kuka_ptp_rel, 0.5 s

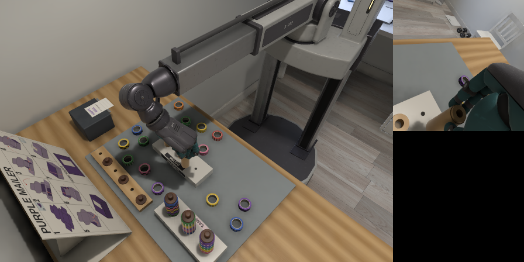R joints 9 91 279 33 -108 -115, 747 -22 148, 1 0 -100, -36 93 -1, 17, tips 15 32 121, 24 65 123, 6 63 123, -8 28 64, -17 31 57. Torso joints 701. Base. Camera 1087 303 805, -49 -41 -77, -62 78 -1

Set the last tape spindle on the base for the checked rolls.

PTP_REL {A1 -1.67, A2 -0.22, A3 -12.1, A4 -1.95, A5 -3.26, A6 -5.94}
GRIP(2.2)
